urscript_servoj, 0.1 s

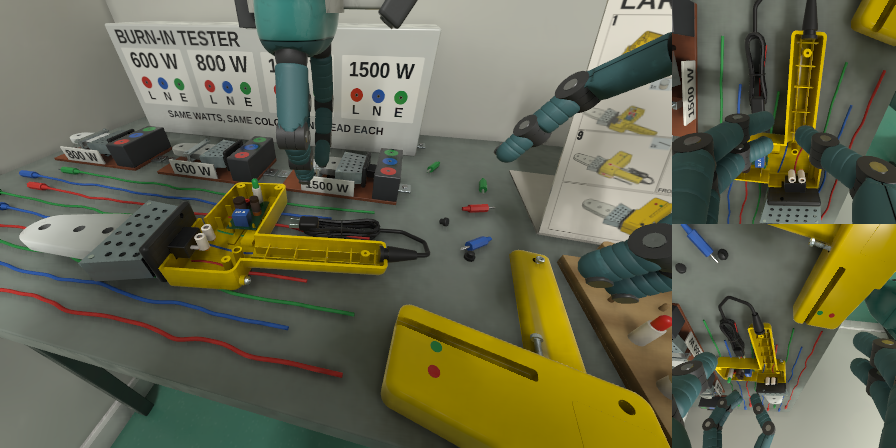R joints 96 71 -92 123 -72 44 52, 364 -87 154, -4 50 -86, -98 -17 -5, 110, tips 0 -64 145, 12 63 147, -12 63 147. L joints 86 50 -73 109 -92 87 -94, 412 102 132, -1 0 -100, -99 -15 1, 17, tips 0 18 145, 12 -16 146, -12 -16 146. Torso joints 481. Base. Head 14 40. Camera 191 20 245, 75 18 -64, 23 -97 0
servoj([1.6687, 1.2356, -1.6100, 2.1533, -1.2535, 0.7708, 0.9071]) # right
rq_move(33) # right
set_thumb([0.000, -0.064, 0.145]) # right
set_index([0.012, 0.063, 0.147]) # right
set_middle([-0.012, 0.063, 0.147]) # right
servoj([1.5095, 0.8730, -1.2705, 1.9053, -1.5987, 1.5174, -1.6489]) # left
rq_move(221) # left
set_thumb([0.000, 0.018, 0.145]) # left
set_index([0.012, -0.016, 0.146]) # left
set_middle([-0.012, -0.016, 0.146]) # left
set_torso([0.481])
set_base([0.000, 0.000, 0.0000])
set_head([0.2371, 0.6970])

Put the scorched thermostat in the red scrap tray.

servoj([1.6690, 1.2369, -1.6102, 2.1553, -1.2543, 0.7705, 0.9080]) # right
rq_move(32) # right
set_thumb([0.000, -0.065, 0.146]) # right
servoj([1.5101, 0.8728, -1.2705, 1.9071, -1.5989, 1.5178, -1.6467]) # left
rq_move(220) # left
set_thumb([0.000, 0.018, 0.146]) # left
set_base([0.001, 0.032, 0.0013])
